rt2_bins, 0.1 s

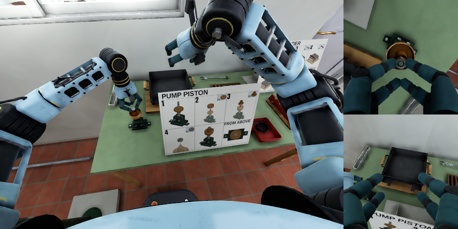R 522 -82 1170, 69 19 -70, 26 -97 0, 57, tips 19 -37 131, 19 37 131, -19 37 131, -19 -37 131. L 519 141 947, -1 0 -100, -46 89 0, 12, tips 19 14 130, 19 -14 130, -19 -6 128, -19 6 128. Base. Camera 126 -8 1378, 60 -6 -80, -10 -99 0

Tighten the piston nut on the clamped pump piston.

0 128 128 128 128 128 128 123 128 128 128 128 128 128 128 128 128 128 128 128 128 125 128 128 128 84 255 128 128 128 128 128 128 128 128 128 128 128 128 128 128 128
